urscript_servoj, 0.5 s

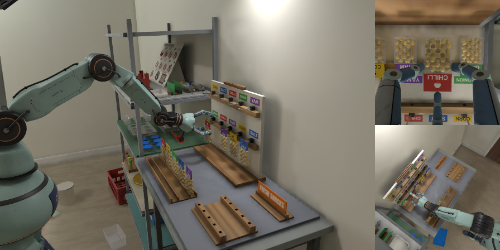R joints -12 54 81 26 -31 -79, 798 121 183, 93 -2 -37, 20 86 46, 74, tips 0 -37 147, 33 19 147, -51 30 147. Torso joints 312. Base. Camera 224 -1073 636, 35 88 -31, 93 -38 -4
servoj([-0.2137, 0.9496, 1.4178, 0.4485, -0.5407, -1.3720])
rq_move(122)
set_thumb([0.000, -0.037, 0.147])
set_index([0.033, 0.019, 0.147])
set_middle([-0.051, 0.030, 0.147])
set_torso([0.312])
set_base([0.000, 0.000, 0.0000])

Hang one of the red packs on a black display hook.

servoj([-0.2094, 1.0136, 1.2997, 0.4829, -0.4907, -1.4150])
rq_move(149)
set_thumb([0.000, -0.032, 0.146])
set_index([0.028, 0.013, 0.146])
